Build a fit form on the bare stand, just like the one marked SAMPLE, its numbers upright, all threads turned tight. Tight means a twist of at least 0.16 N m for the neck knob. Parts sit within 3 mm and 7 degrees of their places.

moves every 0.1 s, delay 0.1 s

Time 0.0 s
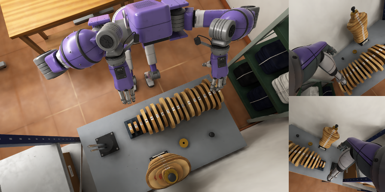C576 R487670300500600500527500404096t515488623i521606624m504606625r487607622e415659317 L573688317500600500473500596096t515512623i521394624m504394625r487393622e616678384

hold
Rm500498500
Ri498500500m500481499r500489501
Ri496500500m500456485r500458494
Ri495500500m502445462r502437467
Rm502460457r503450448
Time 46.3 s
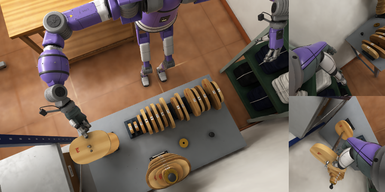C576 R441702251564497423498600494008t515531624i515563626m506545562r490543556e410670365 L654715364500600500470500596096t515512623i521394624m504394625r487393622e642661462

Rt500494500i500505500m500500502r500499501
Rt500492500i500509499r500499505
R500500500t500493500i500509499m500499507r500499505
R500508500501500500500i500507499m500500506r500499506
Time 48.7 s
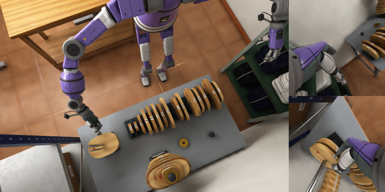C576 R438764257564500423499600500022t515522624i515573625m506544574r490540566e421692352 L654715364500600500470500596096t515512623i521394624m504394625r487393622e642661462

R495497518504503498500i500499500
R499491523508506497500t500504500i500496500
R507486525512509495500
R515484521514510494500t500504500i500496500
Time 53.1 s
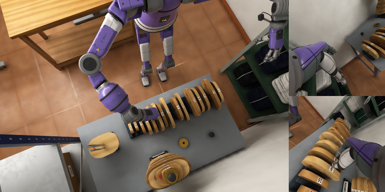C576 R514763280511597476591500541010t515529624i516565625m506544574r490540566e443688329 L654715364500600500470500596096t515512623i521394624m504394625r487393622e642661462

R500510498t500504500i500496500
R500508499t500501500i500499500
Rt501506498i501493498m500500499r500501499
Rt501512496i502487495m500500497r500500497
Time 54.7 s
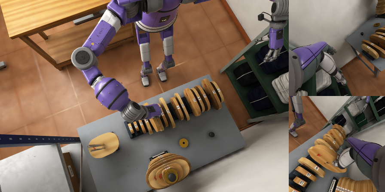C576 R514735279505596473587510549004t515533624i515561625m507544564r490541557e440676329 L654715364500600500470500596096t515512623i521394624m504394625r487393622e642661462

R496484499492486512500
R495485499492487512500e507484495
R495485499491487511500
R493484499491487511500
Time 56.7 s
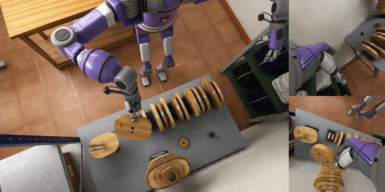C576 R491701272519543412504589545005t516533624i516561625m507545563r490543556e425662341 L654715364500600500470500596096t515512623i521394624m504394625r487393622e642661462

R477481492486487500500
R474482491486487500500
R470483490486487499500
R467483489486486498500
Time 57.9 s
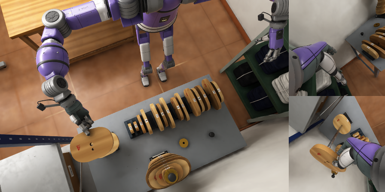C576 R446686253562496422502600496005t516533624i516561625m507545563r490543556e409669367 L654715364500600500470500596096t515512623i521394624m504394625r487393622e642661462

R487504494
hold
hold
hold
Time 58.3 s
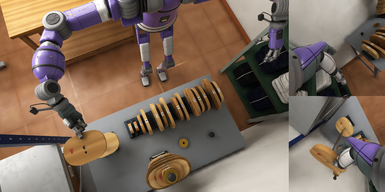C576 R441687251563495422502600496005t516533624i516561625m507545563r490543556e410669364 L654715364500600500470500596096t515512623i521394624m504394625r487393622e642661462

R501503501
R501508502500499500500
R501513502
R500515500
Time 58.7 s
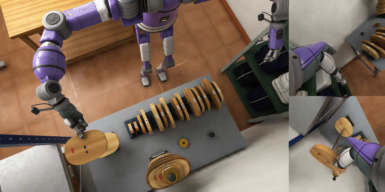C576 R441690251563496423502600496005t516533624i516561625m507545563r490543556e410669365 L654715364500600500470500596096t515512623i521394624m504394625r487393622e642661462

R500517500
R500517500
R500517501
R500517500t500512496i502488496
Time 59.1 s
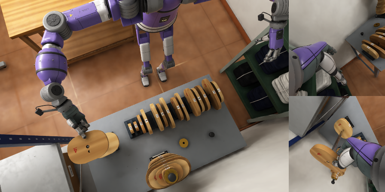C576 R441697251563496423502600496005t516533624i516561625m507545563r490543556e410670365 L654715364500600500470500596096t515512623i521394624m504394625r487393622e642661462

R500514500t500504499i501496499
R500511500t500499500i500501500
Rt500499500
R500502500t500498500i500501500
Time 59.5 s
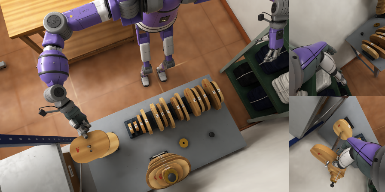C576 R441702251563495423502600496007t516532624i516563625m507545563r490543556e410670364 L654715364500600500470500596096t515512623i521394624m504394625r487393622e642661462

Rt500498500i500501500
Rt500494500i500505500m500500502r500499502
Rt500491500i500509499m500499505r500499505
Ri499509499m500500506r500499505
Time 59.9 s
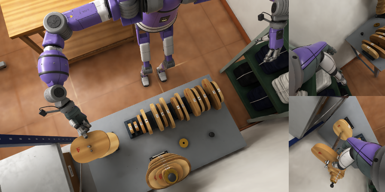C576 R441702251563495423502600496014t516528624i516567625m507545564r490543557e410670364 L654715364500600500470500596096t515512623i521394624m504394625r487393622e642661462

R501507500i499507499m500500506r500499505
R500519500501499500500i499504500m499500505r500499505
R500534500502499501500m499499504r500499504
R500546500504500502500i500499500m500499503r500499503
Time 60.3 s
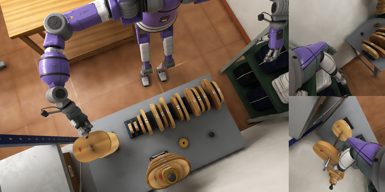C576 R441707251564496423502600496024t515522624i515578625m506544572r490541564e411671364 L654715364500600500470500596096t515512623i521394624m504394625r487393622e642661462

R500554500i500497500
R500555500i500496500
R499555501i500496501
R499557501i500496501
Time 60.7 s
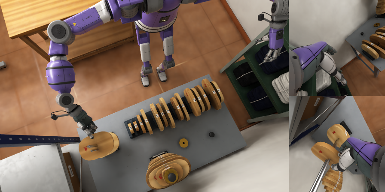C576 R441729251564499423500600499023t515521624i515576625m506543574r490540566e413674359 L654715364500600500470500596096t515512623i521394624m504394625r487393622e642661462

R500554500
R500548500i500497500
R500539501i500497499e513518486
R500526501e509512490
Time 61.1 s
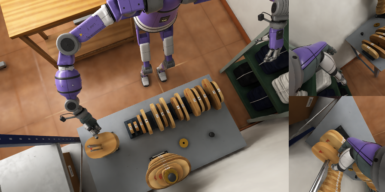C576 R441751252564499423500600500023t515521624i515574626m507543574r490540566e418683352 L654715364500600500470500596096t515512623i521394624m504394625r487393622e642661462

R499515503i501497499
R498512507
R495507509
R495507511i500499500
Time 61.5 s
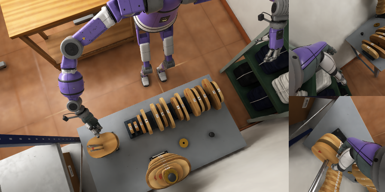C576 R440757253564499423500600499021t515521624i515572625m507543574r490540566e421687349 L654715364500600500470500596096t515512623i521394624m504394625r487393622e642661462

R495506511
R496506512
R495503516501501500500
R494497521503502499500i500500501
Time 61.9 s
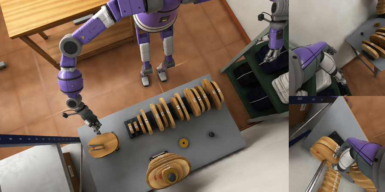C576 R438760258564500423500600500022t515521624i515572625m507543574r490540566e419687352 L654715364500600500470500596096t515512623i521394624m504394625r487393622e642661462

R504490526506504498500t500504500i500501500
R521484530510507496500
R531483527511508495500t500504500
R529487518510507496500t499504500
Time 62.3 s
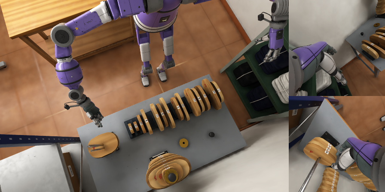C576 R442755269557506418504599510018t516525624i515572625m507543574r490540566e413679360 L654715364500600500470500596096t515512623i521394624m504394625r487393622e642661462

R527491512508505497500t499500500i500499500
R524492509507505497500t500505499i500493499m500500499r500500499
R523493509507505497500t500501500i500496500m499500500r500500501
R524493508507505497500i500497500r500500501
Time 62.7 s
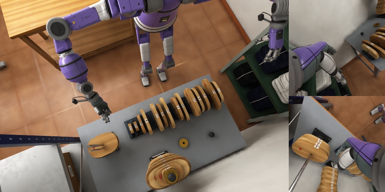C576 R452752274551513415509597520013t515528624i515569625m507543574r490540565e410674365 L654715364500600500470500596096t515512623i521394624m504394625r487393622e642661462

R524494508507505497500i500498501m500500501
R524494508508506497500t500502500i500498500r500500499
R526494509508507497500t500499500i499500500r500500499
R533494511510508496500t500501500i500498500
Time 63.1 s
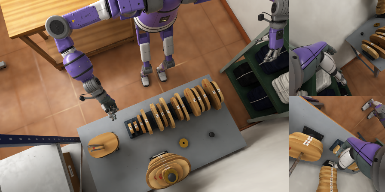C576 R462749278545520413515594530012t515529624i516567625m506543574r490540566e410673366 L654715364500600500470500596096t515512623i521394624m504394625r487393622e642661462

R540494512512509495500t501507498i501491498m500500498r500500499
R544494513513510494500t500501500i500499500m500501500r500500501
R546495513514511494500t500506499i500494499m500500499r500500499
R548497513515512494500t499496501i499503501m500500501r500500501
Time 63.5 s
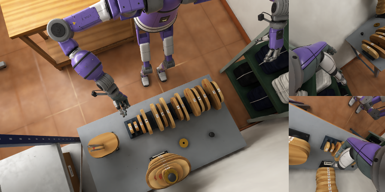C576 R478747283536532412526587542007t516532623i516563625m506544573r490540566e411675363 L654715364500600500470500596096t515512623i521394624m504394625r487393622e642661462

R548498512515512494500e517509470
R548498512515511494500e520508468
R548498512515511494500
R547499512515511494500i500501500
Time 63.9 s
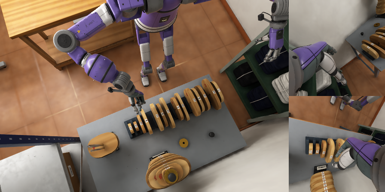C576 R498747289525548416540574554010t515529624i515564625m506543574r490540566e418678351 L654715364500600500470500596096t515512623i521394624m504394625r487393622e642661462

R547499512515511494500
R547499511515511494500
R547499511515512494500e532509471
R547498511514512494500e534508473
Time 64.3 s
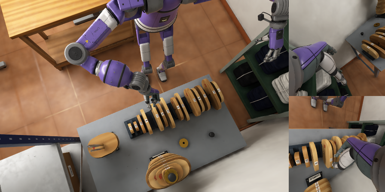C576 R516747294516564425555558560011t515528624i515565625m506543574r490540566e429684339 L654715364500600500470500596096t515512623i521394624m504394625r487393622e642661462

R548498511514511494500e535508475
R548499512515511494500
R548498512515511494500
R548498512515511494500
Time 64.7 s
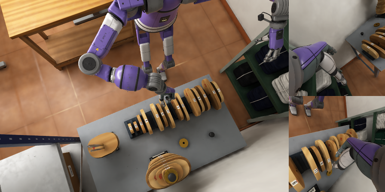C576 R536747300510577437569540561011t515528624i515565625m506543574r490540566e444687329 L654715364500600500470500596096t515512623i521394624m504394625r487393622e642661462

R548499511514511494500e537509486
R550500512514511494500e539509487
R551500512514511493500e540510490
R550501511514511494500
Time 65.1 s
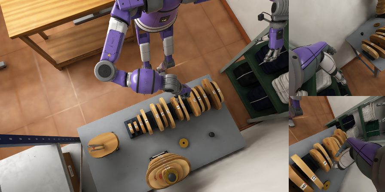C576 R556747306507588453580522555011t515528624i515565625m506543574r490540566e460691322 L654715364500600500470500596096t515512623i521394624m504394625r487393622e642661462

R552501511514511494500
R551505511514510494500
R547508510512509494500
R534511506508507496500
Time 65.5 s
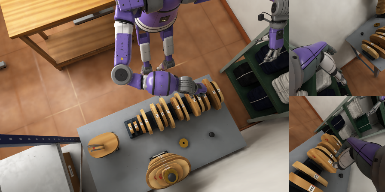C576 R577749311509595471589506545011t515528624i515565625m506543574r490540566e478697321 L655715364500600500470500596096t515512623i521394624m504394625r487393622e642661462

R519513503504504497500
R507510500
hold
R500501499500500500500
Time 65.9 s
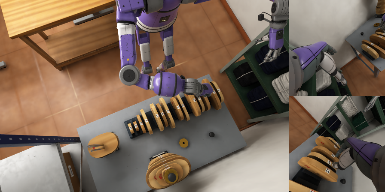C576 R585753313510597476591500540011t515528624i515565625m506543574r490540566e486701323 L654715364500600500470500596096t515512623i521394624m504394625r487393622e642661462

R499500500
R499501500
R500507500
R501515499e502504502
R501520498e503505502
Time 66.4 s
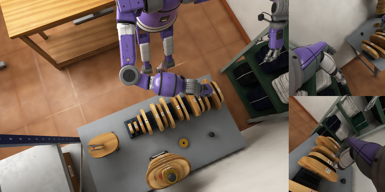C576 R584754313510597476592500540011t515528624i515565625m506543574r490540566e486702323 L654715364500600500470500596096t515512623i521394624m504394625r487393622e642661462

R501519497
R501519498
R501518498t500502500i500498500
R501517497t500505500i500496500
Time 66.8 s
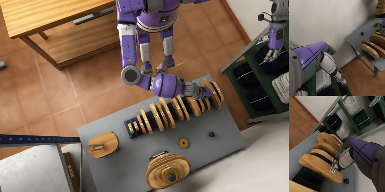C576 R585762312510597476591500540011t515528624i515565625m506543574r490540566e487705324 L654715364500600500470500596096t515512623i521394624m504394625r487393622e642661462

R501515497i500496500
R501511498t500504500i500495500
R500507499i501496499
R500503500t501509497i501491497m500500498r500500498
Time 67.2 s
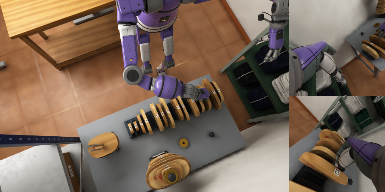C576 R585768311510597476591500540006t515532624i515562626m506543574r490540566e489707326 L654715364500600500470500596096t515512623i521394624m504394625r487393622e642661462

R500502500t502516494i503485494m500500497r500500497
Rt502516494m500500497r500500497
R500499500t502517495i503484495m500500497r500500497
R500492500t502517495m500500497r500500497
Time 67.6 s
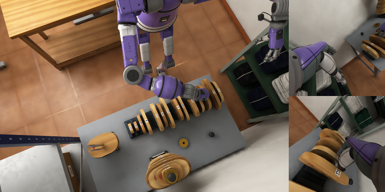C576 R585769311510597476591500540005t515533624i516560625m507544572r490540564e489708326 L654715364500600500470500596096t515512623i521394624m504394625r487393622e642661462

R500481500m500500497r500500497
R501463499i502484494m500500497r500500497
R500450500
R500443500500499501500m500500497r500501497
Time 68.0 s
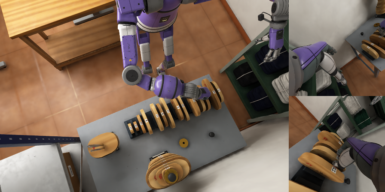C576 R585761311510597476591500540004t515533624i517561626m507544568r490540560e488705324 L654715364500600500470500596096t515512623i521394624m504394625r487393622e642661462

R499444500499498502500e500469488
R496449498497493506500m500500497e504466488
R491458497495489510500m500501498r500501499e508466490
R486468495494487512500
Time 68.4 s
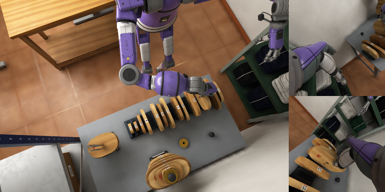C576 R585739310508596474590504544004t515533624i516560626m507544565r490541557e487692319 L654715364500600500470500596096t515512623i521394624m504394625r487393622e642661462

R483473494493486513500
R481482494492486513500
R481483494491486512500
R478484493491486511500
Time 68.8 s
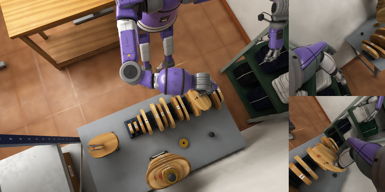C576 R578727308497594465577524559005t515533624i516560626m507545563r490542556e490681317 L654715364500600500470500596096t515512623i521394624m504394625r487393622e642661462

R475484491491486511500
R472484490490486511500
R472485491489486510500
R471485491488487509500
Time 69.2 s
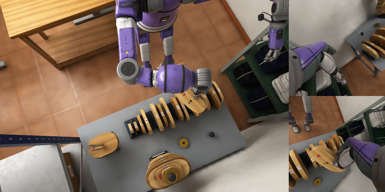C576 R567721303492587451559544568005t515533624i516560625m507545563r490542556e487674316 L654715364500600500470500596096t515512623i521394624m504394625r487393622e642661462

R470486491488487509500
R468487490488486508500
R468488489488486508500
R467487489487486507500
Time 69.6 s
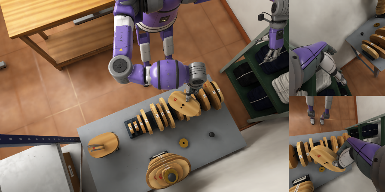C576 R555715299494576435539561569005t515533624i516560625m507545563r490542556e480668316 L654715364500600500470500596096t515512623i521394624m504394625r487393622e642661462

R466486489487487506500
R465487489487487505500
R464487488487487505500
R462486487486486505500e460492513
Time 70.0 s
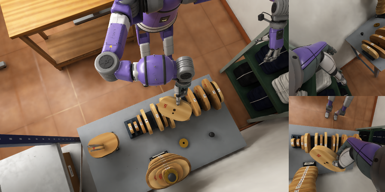C576 R542709293503562422520576561005t515533624i516560625m507545563r490542556e467665318 L654715364500600500470500596096t515512623i521394624m504394625r487393622e642661462

R461485486486486504500e456493517
R459484486486486502500e452496522
R456485485486487502500
R454482484485487501500
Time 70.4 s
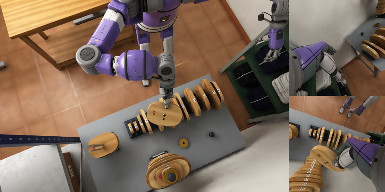C576 R526702287517546413505588548005t515533624i516561625m507545563r490542556e448663324 L655715364500600500470500596096t515512623i521394624m504394625r487393622e642661462

R453481483485487501500
R451482482486487500500
R449481481486487499500
R446480480487487499500
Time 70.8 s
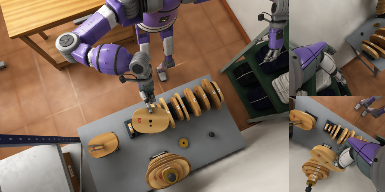C576 R507694279533528410498596529005t515533624i516560625m507545563r490542556e427665339 L654715364500600500470500596096t515512623i521394624m504394625r487393622e642661462

R446481480488488499500
R447484479489490498500
R446487478490491498500
R446491478491491498500
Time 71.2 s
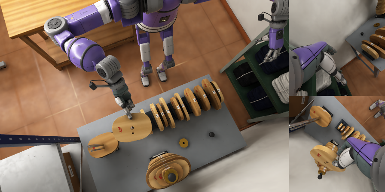C576 R486686271549512414497599512005t515533624i516560625m507545563r490542556e413668359 L654715364500600500470500596096t515512623i521394624m504394625r487393622e642661462

R446495479492492498500
R446499478492493498500
R445502477493494498500
R447506478495495499500
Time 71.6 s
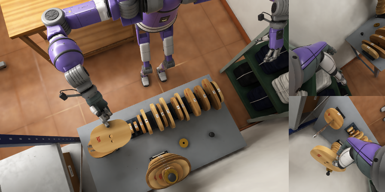C576 R464683262559501419500600501005t516533624i516560625m507545563r490542556e409668368 L654715364500600500470500596096t515512623i521394624m504394625r487393622e642661462

R451509479496497499500
R461509483
R472507489
R486503494
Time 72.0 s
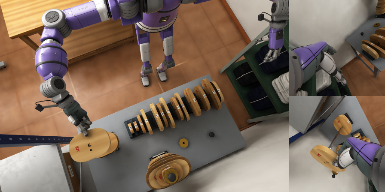C576 R444686253562495422502600496005t516533624i516560625m507545563r490542556e410669366 L654715364500600500470500596096t515512623i521394624m504394625r487393622e642661462

hold
hold
hold
R501503501501499501500
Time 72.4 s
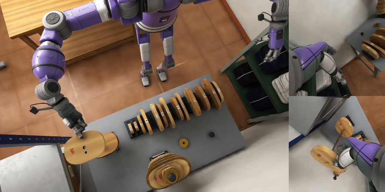C576 R441687251562495422502600495005t516533624i516560625m507545563r490542556e410669365 L654715364500600500470500596096t515512623i521394624m504394625r487393622e642661462

R501507502503497501500
R501513502
R501516501
R501517500
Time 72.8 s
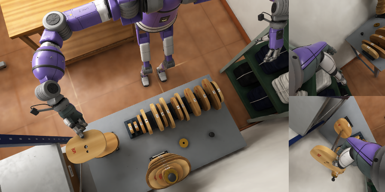C576 R441690252564498424501600498005t516533624i516560625m507545563r490542556e410669364 L654715364500600500470500596096t515512623i521394624m504394625r487393622e642661462

R500517500
R500517500
R500517500t502512496i501488496m500500499r500501499
R500514500t500504499i500496499m500500499r500501500
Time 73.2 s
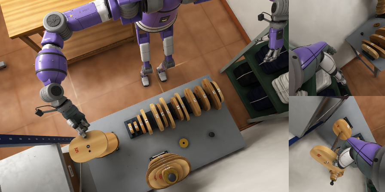C576 R441697252564498424501600498005t516533624i516560625m507545563r490542556e410670364 L654715364500600500470500596096t515512623i521394624m504394625r487393622e642661462

R500511500t500499500i500501500m500500501r500499500
Rt499499500i501501500m500500501r500499501
R500502500t499498500i500501500
Rt499498500i500501500
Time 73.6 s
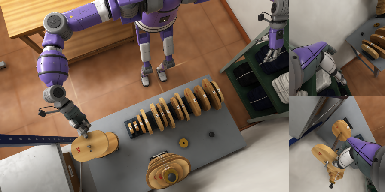C576 R441702252564498424501600498008t516532624i516563626m507545564r490542556e411670364 L654715364500600500470500596096t515512623i521394624m504394625r487393622e642661462

Rt500494500i500504500m500500501r500500501
Rt500491500i500509499m500498504r500499505
Ri500509499m500498507r500498506
R500507500i499508499m500499507r500499506
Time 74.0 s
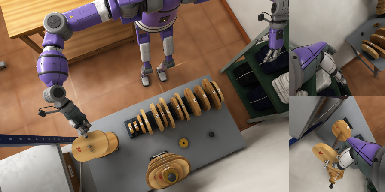C576 R441702252564498424501600498016t515526624i516569626m507544565r490542558e411670364 L654715364500600500470500596096t515512623i521394624m504394625r487393622e642661462

R500518500m500501506r500500504
R500532500501500501500i499501500r500500503
R500543500502500501500i500498500
R500550500i500497500
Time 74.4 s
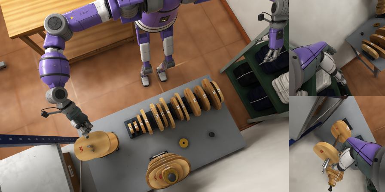C576 R441709252564499424501600499024t515522624i515578625m507544573r490540565e411671363 L654715364500600500470500596096t515512623i521394624m504394625r487393622e642661462

R500553500i500496500
R500553501i500496500
R500553501i500496500
R499549500
